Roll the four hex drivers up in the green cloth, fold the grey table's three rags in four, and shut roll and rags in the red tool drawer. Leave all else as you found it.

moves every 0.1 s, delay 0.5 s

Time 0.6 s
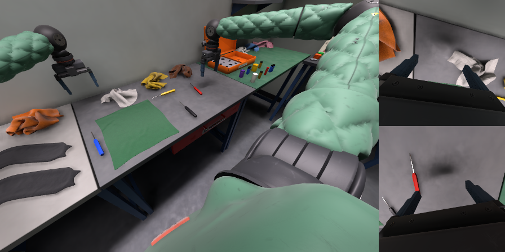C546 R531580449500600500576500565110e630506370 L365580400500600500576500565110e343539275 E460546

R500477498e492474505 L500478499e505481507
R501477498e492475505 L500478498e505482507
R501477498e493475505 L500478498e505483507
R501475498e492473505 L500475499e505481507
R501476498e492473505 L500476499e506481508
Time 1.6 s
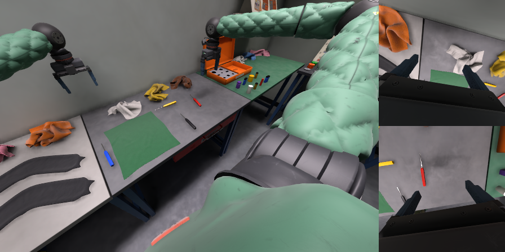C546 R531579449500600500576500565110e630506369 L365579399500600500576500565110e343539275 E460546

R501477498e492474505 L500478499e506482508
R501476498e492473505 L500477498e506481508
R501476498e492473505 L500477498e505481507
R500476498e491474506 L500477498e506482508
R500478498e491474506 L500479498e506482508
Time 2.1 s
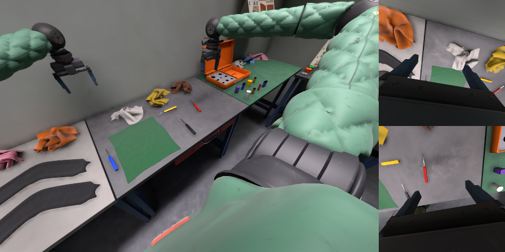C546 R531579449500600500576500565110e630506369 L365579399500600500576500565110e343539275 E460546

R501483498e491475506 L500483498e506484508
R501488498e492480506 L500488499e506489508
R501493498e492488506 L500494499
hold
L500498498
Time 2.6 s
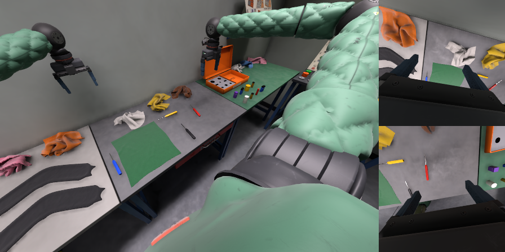C546 R531579449500600500576500565110e630506369 L365579399500600500576500565110e343539275 E460546

hold
hold
hold
R500497497
L499498498 B500499500
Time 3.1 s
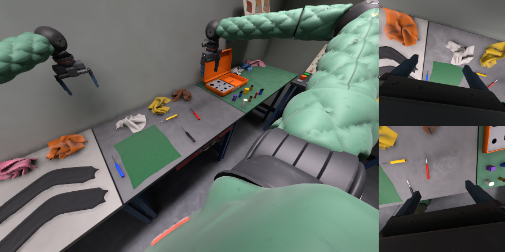C546 R531581449500600500576500565110e630508370 L365581399500600500576500565110e343541275 E460546

R499497497 L498498497 B500498500
R498498496 L497498497 B499497500
R497498496 L497498496 B499496500
R497498495 L496498495 B499495500
R496497495 L494498495 B499494500
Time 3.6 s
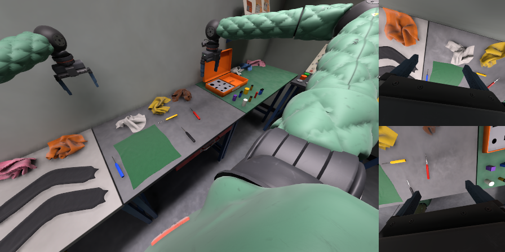C546 R531581448500600500576500565110e630508370 L365581399500600500576500565110e343541274 E460546

R495498494 L493499495 B499493500
R494498494 L493498495 B499492500
R493498493 L493498494 B498491500
R493497493 L493498494 B498491500
R492497492 L491498492 B498490500
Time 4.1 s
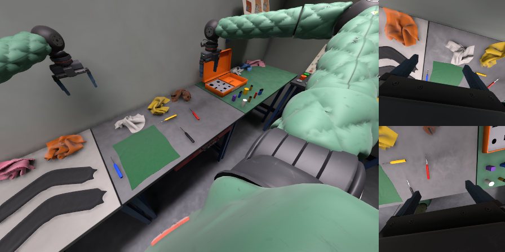C546 R529581447500600500576500565110e629507370 L363581398500600500576500565110e342541273 E460546

R490497492 L490498492 B498489500
R490498492 L489499492 B498488500
R489498492 L489499492 B498487500
R489498492 L489498492 B498487500
R489498491 L489497492 B497486500
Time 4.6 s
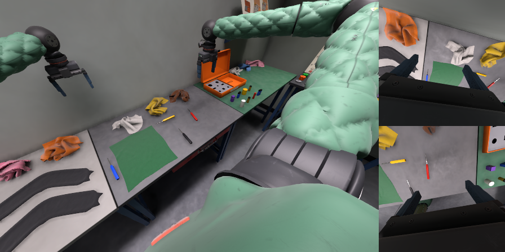C546 R525581445500600500576500565110e627504371 L360581395500600500576500565110e340541270 E460546

R488497490 L487498491 B497485500
R488497490 L487498490e500500500 B497485501
R488498490e482489508 L487498490e499499499 B498485500
R486498490 L485498490 B497484500
R485497490 L485499490 B497483500
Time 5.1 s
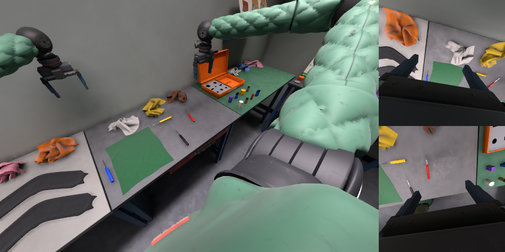C546 R520581442500600500576500565110e624501372 L354581392500600500576500565110e338542267 E460546

R486499490 L485500489 B497483500
R486498490 L486498490 B497483500
R486497490 L485498490 B497482500
R485498488 L484498489 B497482500
R484498488 L484498488 B497482500
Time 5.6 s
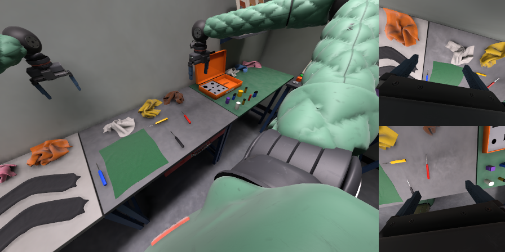C546 R513581438500600500576500565110e620496373 L347581388500600500576500565110e335541262 E460546

R485498489 L485498490 B497482500
R484497489 L484499489 B497481500
R484498489 L484498489e499499498 B496482501
R485498489e478491509 L485498489 B496482500
R485497488 L484498488 B497482500
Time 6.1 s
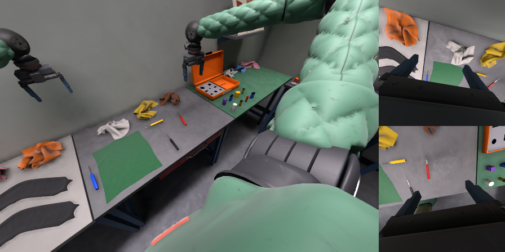C546 R505581433500600500576500565110e614492375 L339580384500600500576500565110e332542257 E460546

R486500489 L485500489 B497482500
R484497491 L484496490e500499501 B497482500
R484498489 L485499490e500498499 B497482500
R485498489 L485499489 B497483501
R485497489 L485498489 B497483500
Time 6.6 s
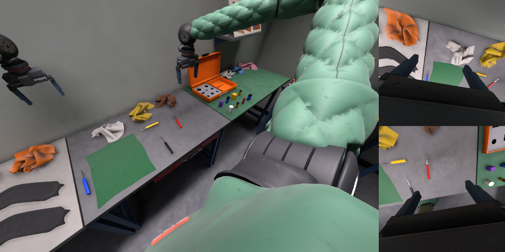C546 R496581428500600500576500565110e607488377 L330581378500600500576500565110e329542252 E460546

R486498490 L485499489 B497483500
R487498490 L486499490 B497483500
R487499491 L486499491 B497484500
R487498491 L487499491 B497485500
R487498490 L487498491 B497485500
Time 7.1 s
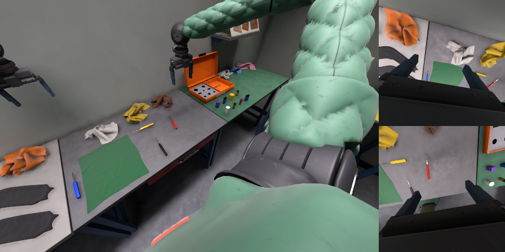C546 R489580424500600500576500565110e601483378 L323580374500600500576500565110e328541248 E460546

R487497490 L488498490 B498486500
R489498491 L488498491 B498486500
R489499492 L489499492 B498487500
R490498493 L490499493 B497488500
R490498493 L491498493 B498489500
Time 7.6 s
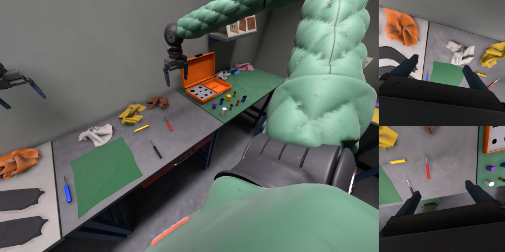C546 R482580420500600500576500565110e595480380 L316581370500600500576500565110e326542244 E460546

R491497493 L491498492 B498489500
R491498493 L491498493 B498490501
R493499494 L492499494 B498491501
R493498494 L493498494e502500506 B499492500
R494498495 L494499494e502498507 B499493500
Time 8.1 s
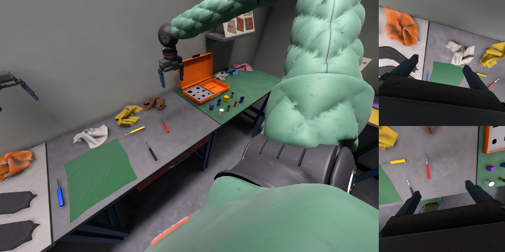C546 R477581416500600500576500565110e590478380 L311580367500600500576500565110e325542241 E460546

R495498495 L495498496e503501506 B499494500
R496499495 L495499495e503504507 B499494500
R496497496e487500505 L496498496 B499495500
R497497497 L497498497 B499496500
hold
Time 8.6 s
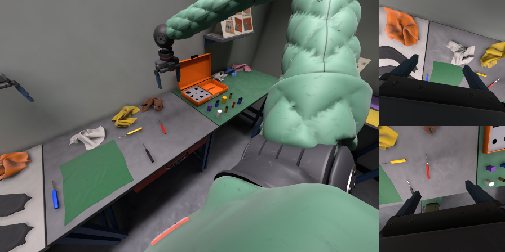C546 R473581414500600500576500565110e586476381 L307581365500600500576500565110e325542239 E460546

R499499497 L499500497
B500499500
hold
hold
hold
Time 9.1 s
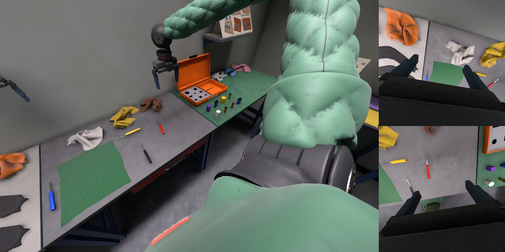C546 R471581413500600500576500565110e585476381 L305581364500600500576500565110e324541239 E460546

hold
hold
E502500
E519499
E549498
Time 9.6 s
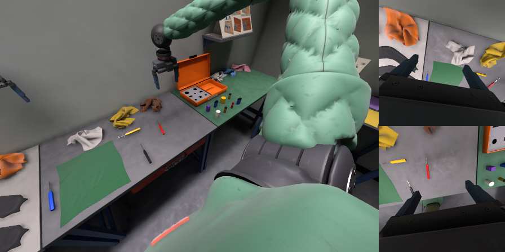C546 R471580413500600500576500565110e585476381 L305580364500600500576500565110e325540238 E460546

E583496
E607495
E613494
E598495
E566496
hold
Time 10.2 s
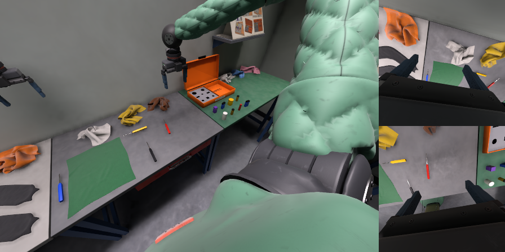C546 R498581415500600500585500553110e606476367 L327580391500600500585500553110e327540265 E468545

hold
hold
hold
hold
hold
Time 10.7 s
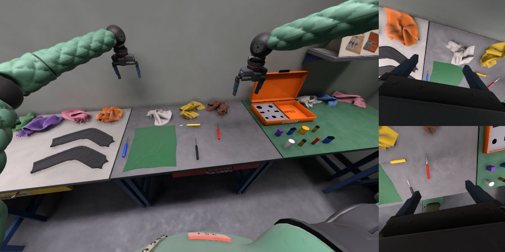C544 R578581397500600500599500510110e654476306 L414581451500600500599500510110e359541336 E494544

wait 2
R501498499
R502497499
R504496498501500501500
R506496498
R509495498502500501500e500501501
R510495499e499500501
R511494499502500501500e501501500
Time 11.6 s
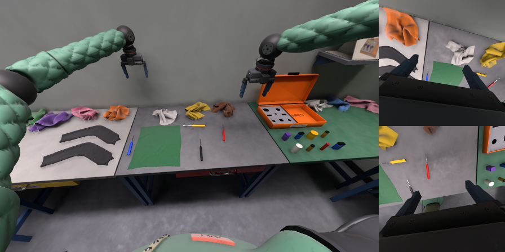C544 R581581396500600500600500509110e656476304 L417581452500600500600500509110e360541339 E495544

R513494498502500501500e504503498
R514493498502500502500e505503496
R516494497502500502500e506505495
R517493498503500502500e507505493
R518492497503500502500e508505492
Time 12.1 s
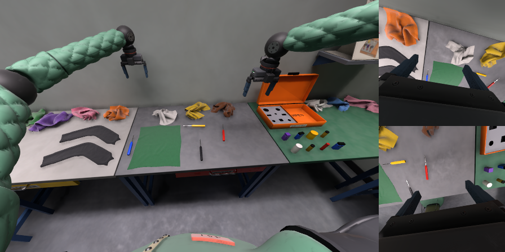C544 R586579396498600502600502509110e659477299 L417581452500600500600500509110e360541339 E495544

R519493497503500503500e508506491
R520493497504499503500e509507490
R521494496504499503500e510509489
R520494496504499503500e510509489
R520495495504499503500e511511489
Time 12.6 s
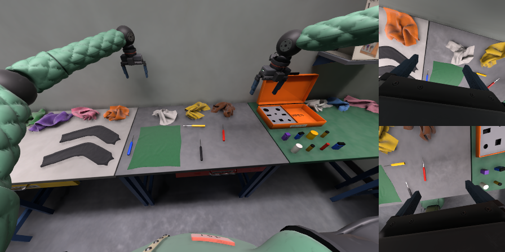C544 R595577395494600507599505509110e665479291 L417581452500600500600500509110e360541339 E495544

R520496495504499503500e511512488
R520497495504499504500e511514489
R519498495505498504500e512516488
R519499495505498504500e512517488
R517501494505498504500e511518489
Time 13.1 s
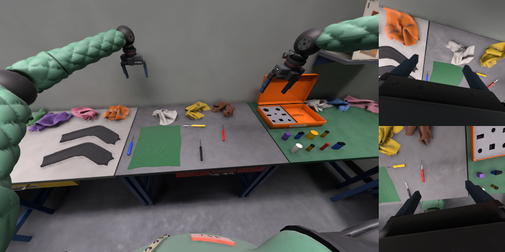C544 R605575394488598513599511511110e673485280 L417581452500600500600500509110e360541339 E495544

R516502494505498505500e511520489
R514502495506497505500e512522488
R512504495506497505500e511524490
R510506495506497505500e511526491
R509508495505497505500e510528494
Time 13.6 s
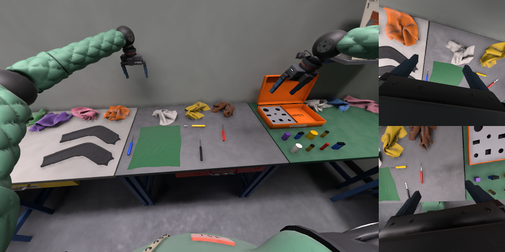C544 R615575393480596521597517516110e681495269 L417581452500600500600500509110e360541339 E495544

R507512494504498505500e509528495
R506518491501499505500e509530496
R504524489499500505500e509535498
R502529488497501505500e509542501
R498533488496502505500e508550505
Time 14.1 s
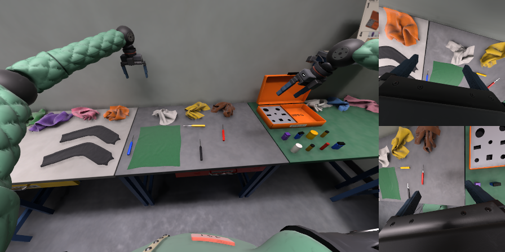C544 R621578391469591529594524523110e688509259 L417581452500600500600500509110e360541339 E495544

R493534489495502506500e507555508
R487535491494501506500e506562512
R482535492494500505500e504564515
R478534493495499505500e502563517
R474533493495498505500e500564518
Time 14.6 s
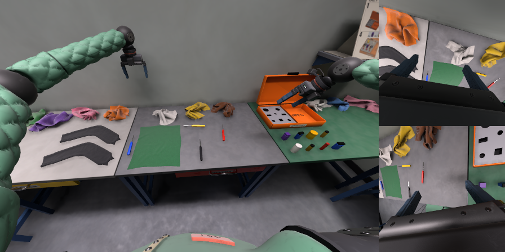C544 R623592387461588527592534522110e692523255 L417581452500600500600500509110e360541339 E495544

R470531494495497505500e497561520 L499498498
R466528496495496504500e494558524
R464527499496494503500e491553529
R465526502498492502500e489549530
R466523505500490501500e487544532
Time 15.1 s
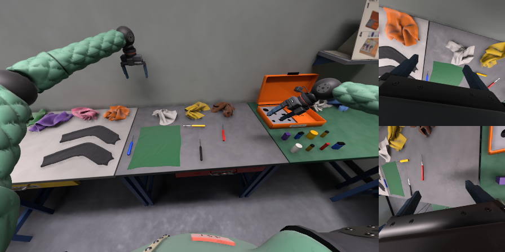C544 R614610384453586519588545518110e693545259 L416581452500600500600500509110e360541339 E495544

R467522508501488500500e485540535
R468519511503486498500e483536538
R467517512504486498500e481532539
R466516512504485497500e480529539
R465514512505484497500e478526541
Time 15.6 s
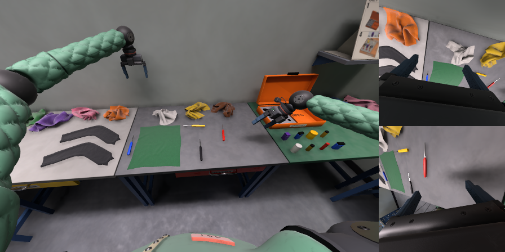C544 R597625385447584508583550525110e690566271 L417581452500600500600500509110e360541339 E495544

R464512512505484497500e477522541
R464510512505485496500e476517542
R463508512505485496500e474515543
R464506512505484495500e473513543
R465505511505484495500e472510542
